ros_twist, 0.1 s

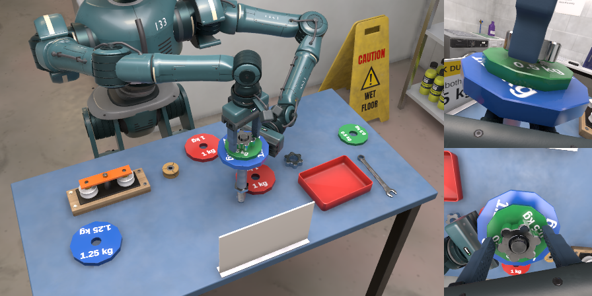R 482 138 235, 1 0 -100, 32 -95 1, 68. L 482 132 167, 50 -87 -2, -87 -50 1, 27. Base. Camera 1267 -283 1056, -66 30 -69, 42 91 0

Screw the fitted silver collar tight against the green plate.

right_twist: {linear: {x: -0.004, y: 0.005, z: -0.001}, angular: {x: -0.02, y: 0.03, z: 2.03}}
right_gripper: {position: 0.068}
left_twist: {linear: {x: 0.000, y: 0.000, z: 0.000}, angular: {x: 0.00, y: 0.00, z: 0.00}}
left_gripper: {position: 0.008}
cmd_vel: {linear: {x: 0.000, y: 0.000}, angular: {z: 0.00}}
